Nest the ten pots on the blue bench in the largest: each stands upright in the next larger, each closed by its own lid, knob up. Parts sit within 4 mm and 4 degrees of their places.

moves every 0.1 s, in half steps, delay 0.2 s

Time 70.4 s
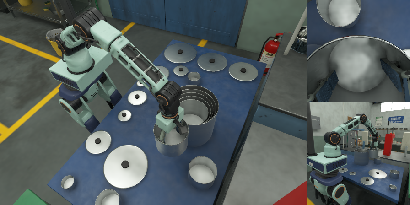C550 R500693359500600499432500427094e436588411

R531434547500490500500
R546466573500484500500
R556490590501480502500
R561496590500480500500
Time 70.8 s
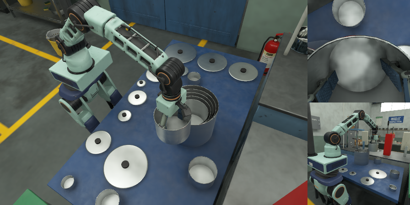C550 R504676366500600500436500423094e436583417

R559498591500480500500
R556500590500480500500
R556506585500480500500e526510524
R550514575500482500500
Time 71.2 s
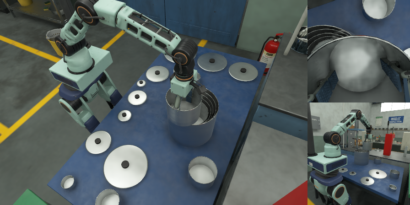C550 R517675386500600500449500414094e442583425

R533522553500488500500
R517526529502494499500
R506516510
hold
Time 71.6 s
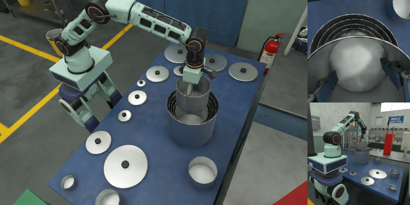C550 R526679400499600499459499409094e447586428

R500498500500500500500
R500498500
hold
hold
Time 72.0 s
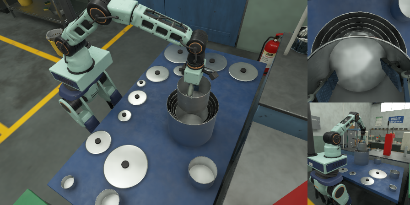C550 R527681400500600500459500409094e447586428

hold
R498524501
R497550499
R499570498
R500572500
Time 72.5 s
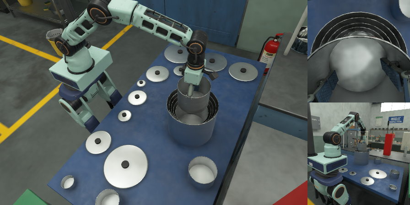C550 R526685401499600500459500409094e449588427

R498576501
R500574500
R500576500
R500576500
